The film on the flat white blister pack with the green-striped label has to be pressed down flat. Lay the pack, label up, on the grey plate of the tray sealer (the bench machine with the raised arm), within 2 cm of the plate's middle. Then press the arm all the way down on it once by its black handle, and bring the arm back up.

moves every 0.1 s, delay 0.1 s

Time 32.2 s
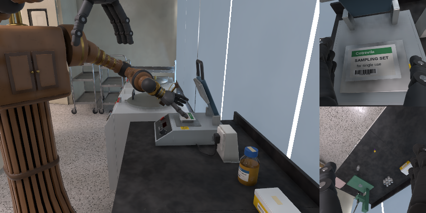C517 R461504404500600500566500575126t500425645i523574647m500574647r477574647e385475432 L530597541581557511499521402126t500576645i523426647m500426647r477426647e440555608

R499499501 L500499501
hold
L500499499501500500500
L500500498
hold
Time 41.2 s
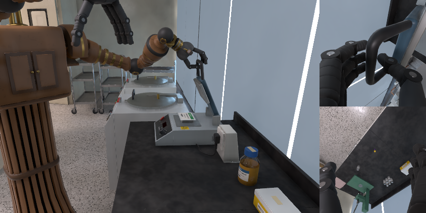C517 R461505404500600500566500575126t500425645i523574647m500574647r477574647e385474432 L549538544578558522441581497015t500517645i523484646m500485647r477485646e460548590

R500499501 L494494500t500517500i500483500m500483500r500482500
L487490497t500524500i500477500m500477500r500477500
L479484494t500524500i500477500m500477500r500477500
L470478492500500498500
L463473491500500493500
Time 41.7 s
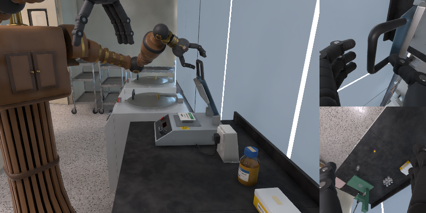C517 R462505404500600500566500575126t500425645i523574647m500574647r477574647e386475432 L542532542579558522441581497063t500541646i523460647m500460647r477460647e460546591

L463474492500500491500
L470479494500500492500
L482487496500500495500
L494495498
hold
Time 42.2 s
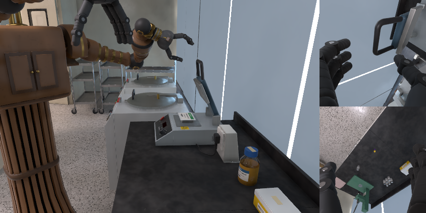C517 R461504404500600500566500575126t500425645i523574647m500574647r477574647e386475432 L527521538586547521452588497074t500547645i523455646m500455647r477455646e460541595

hold
L499499501
hold
hold
hold
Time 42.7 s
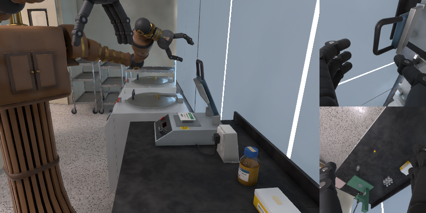C517 R461504404500600500566500575126t500425645i523574647m500574647r477574647e386475432 L527521538585547522452588497074t500547645i523455646m500455647r477455646e460541595

hold
hold
hold
hold
hold
hold
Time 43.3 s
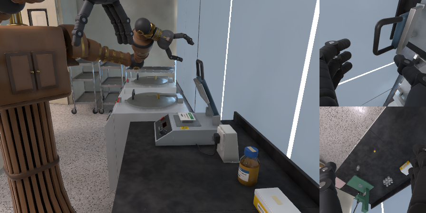C517 R461505404500600500566500575126t500425645i523574647m500574647r477574647e386475432 L527521538585547522452588497074t500547645i523455646m500455647r477455646e460541595

L500500500
hold
hold
R498499501 L499499501
R500500500
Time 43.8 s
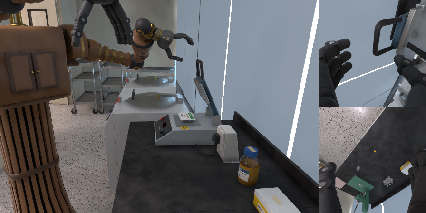C517 R461505404500600500566500575126t500425645i523574647m500574647r477574647e385475432 L527521538585547521452588497074t500547645i523455646m500455647r477455646e460541594

R501500500
R501500500 L500500500
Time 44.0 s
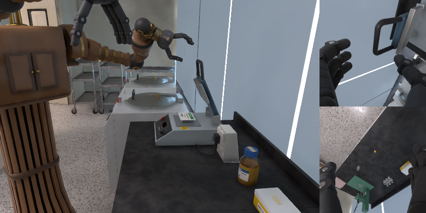C517 R461504404500600500566500575126t500425645i523574647m500574647r477574647e385475432 L527521538585547522452588497074t500547645i523455646m500455647r477455646e460541594

done
